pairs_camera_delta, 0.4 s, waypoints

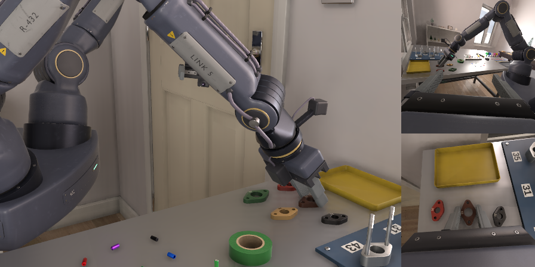R 202 111 754, 49 71 51, 50 25 -83, 34. L 14 -140 1041, 2 36 -93, -99 -10 -6, 110. Camera 344, 0 -96 -29

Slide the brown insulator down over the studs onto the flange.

R: position x=+3 y=-70 z=-47 rotation rx=+0.0 ry=-0.4 rz=-0.1 grip=-10 | L: position x=+0 y=+0 z=+0 rotation rx=+0.0 ry=+0.0 rz=-0.1
